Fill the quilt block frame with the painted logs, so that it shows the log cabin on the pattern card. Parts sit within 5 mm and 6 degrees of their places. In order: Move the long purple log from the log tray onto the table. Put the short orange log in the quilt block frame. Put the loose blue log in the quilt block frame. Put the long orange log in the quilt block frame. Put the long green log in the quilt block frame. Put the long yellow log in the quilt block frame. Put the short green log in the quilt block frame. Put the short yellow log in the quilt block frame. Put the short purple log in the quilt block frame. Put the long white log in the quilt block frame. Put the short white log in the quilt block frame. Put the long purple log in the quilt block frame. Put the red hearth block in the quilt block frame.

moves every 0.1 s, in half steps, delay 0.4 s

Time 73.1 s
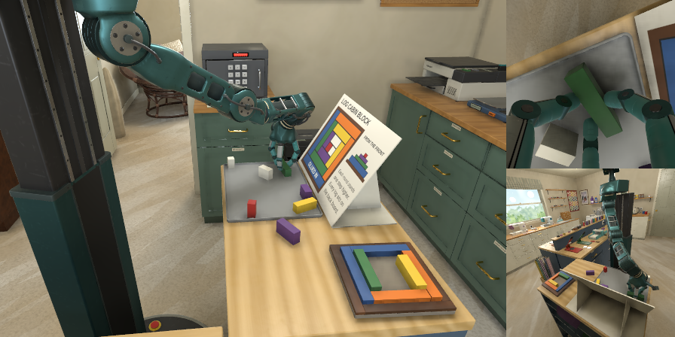C527 R526637526500600500569500428031t500478653i523513653m481511653e488566473

Rt500503499i493496498m505497498
Rm504498499
Rm503499499
R500496500t500502499m503499499
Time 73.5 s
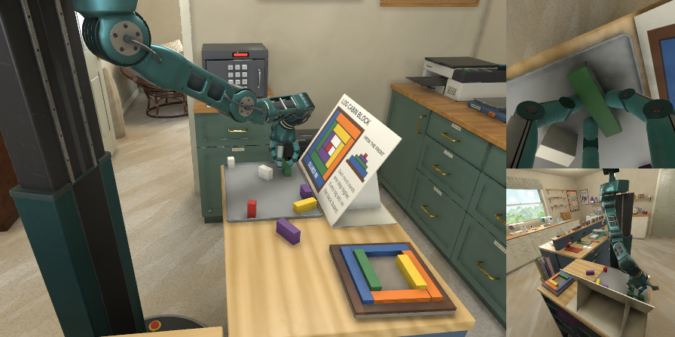C527 R526637526500600500569500428027t500481652i524514653m483510652e488566473

R500480500
R504460499502500501500m504499498
R518442495504502501500m504500498
R537426490508508502500m504500498
R556412482509512505500m504500499
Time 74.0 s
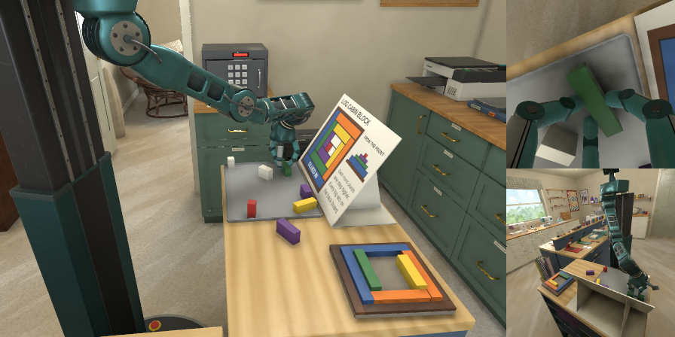C527 R526637526500600500569500428026t500482652i524514653m484509652e488566473

R566404470511512505500m503500499
R569400459511514505500m504500499
R570400449510516503500m504501499
R567402439508516500500m504501499
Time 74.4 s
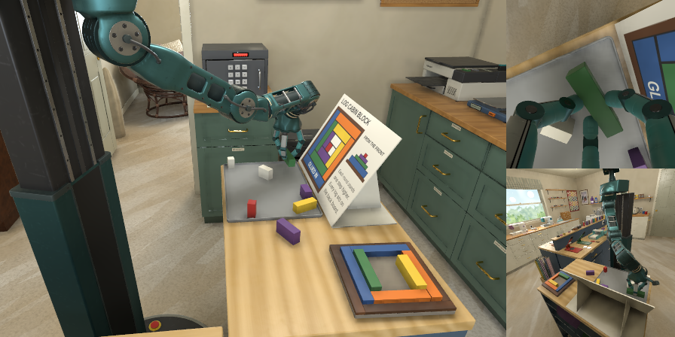C527 R530625525499600503567503426026t500482652i524514653m484509652e489565471

R563404432508516500500m504501499
R559410424506516500500m504501499
R559416418504518499500m504501499
R556422413503520499500m504501499
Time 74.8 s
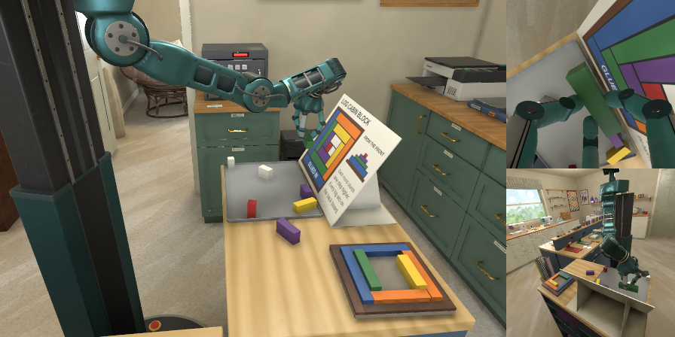C527 R545603517497599511559511420026t500482652i524514653m484509652e500555465

R553424405503522499500m504501499
R548430400501524498500m504501499
R547436395499528497500m504501499
R545446390496532499500i493495497m504501499
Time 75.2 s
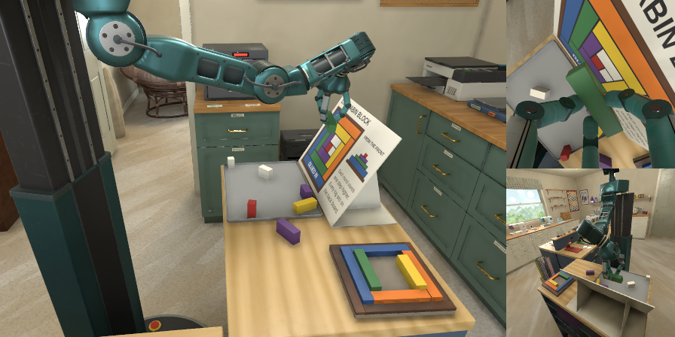C527 R559583501499599517548515414026t500482652i524514653m484509652e508547455

R544458386496538499500t500501500m504501499
R543472381494546498500m504501499
R542488377494552498500i493495497m504501499
R543510381496556499500i493495497m504501499
